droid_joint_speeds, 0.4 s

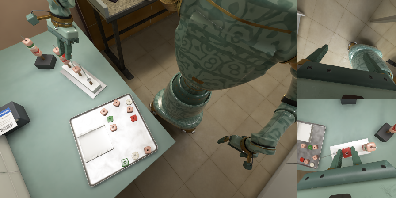R joints 56 104 -51 115 105 -66 -140, 442 -517 948, 44 -4 -90, -8 -100 0, 27. L joints -9 34 -4 125 71 -120 62, 304 323 674, 0 0 -100, 0 -100 0, 110. Torso joints 247. Base. Camera 606 -28 1413, -37 -19 -91, -54 84 5

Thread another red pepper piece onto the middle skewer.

[-0.17, -0.13, -0.32, -0.05, -0.51, 0.50, 0.02, 0.80, 0.00, 0.00, 0.00, 0.00, 0.00, 0.00, 0.00, 0.00, 0.000, 0.000, 0.000, 0.000]
